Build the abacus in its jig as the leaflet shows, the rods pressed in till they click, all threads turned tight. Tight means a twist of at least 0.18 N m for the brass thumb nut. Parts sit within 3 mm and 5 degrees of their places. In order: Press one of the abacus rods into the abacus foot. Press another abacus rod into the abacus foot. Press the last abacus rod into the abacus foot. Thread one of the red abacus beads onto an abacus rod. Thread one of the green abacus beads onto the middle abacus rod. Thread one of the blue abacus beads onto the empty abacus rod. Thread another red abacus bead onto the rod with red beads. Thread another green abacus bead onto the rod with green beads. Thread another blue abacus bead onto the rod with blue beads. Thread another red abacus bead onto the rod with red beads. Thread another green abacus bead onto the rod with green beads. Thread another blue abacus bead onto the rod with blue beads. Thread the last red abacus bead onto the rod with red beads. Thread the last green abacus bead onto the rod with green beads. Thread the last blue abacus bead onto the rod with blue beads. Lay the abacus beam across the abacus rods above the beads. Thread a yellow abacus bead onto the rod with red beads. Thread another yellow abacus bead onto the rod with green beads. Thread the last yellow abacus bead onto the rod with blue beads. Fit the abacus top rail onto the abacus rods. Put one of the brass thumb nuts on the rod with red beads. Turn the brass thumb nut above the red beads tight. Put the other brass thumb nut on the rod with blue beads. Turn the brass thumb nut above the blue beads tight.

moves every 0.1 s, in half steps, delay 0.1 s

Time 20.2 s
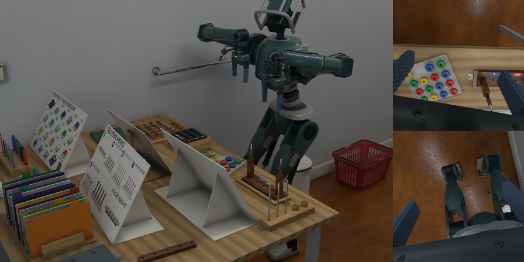C523 R550679850500600500462500592110e509634912 L578682756501600500540500408110e652640763

hold
R487500500
R467502502
R439504503
R417506505
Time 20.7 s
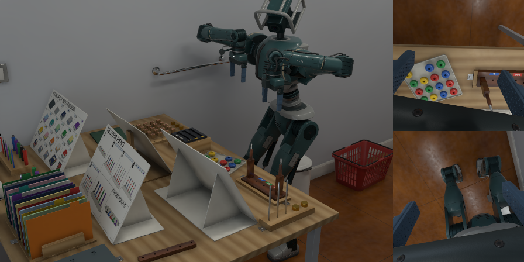C523 R544679850500600500462500592110e507635915 L578682756501600500540500408110e652640763

R401508504
R397508504
R397506504
R396506506
